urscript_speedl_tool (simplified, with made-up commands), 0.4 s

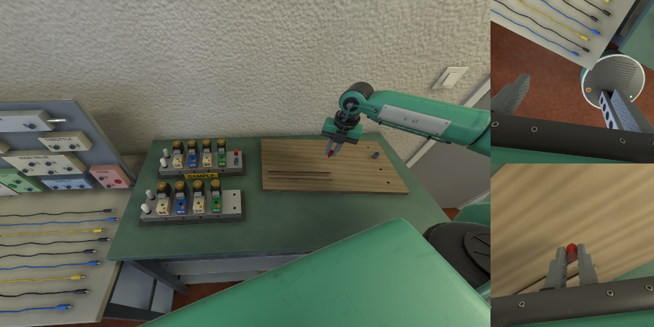R 310 484 481, 1 100 0, 90 -1 -43, 14. L -533 276 78, 0 100 0, 94 0 34, 110. Base. Head -20 49. Camera 566, 0 75 66, 100 0 0

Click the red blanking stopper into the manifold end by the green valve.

right: speedl(in_tool([-0.216, -0.186, -0.010, 0.01, 0.00, -0.04]), a=5)
right: rq_move(254)
left: speedl(in_tool([0.000, -0.001, 0.000, 0.00, 0.00, 0.00]), a=5)
left: rq_move(0)
set_base([0.000, 0.000, 0.000])
set_head([0.00, 0.00])
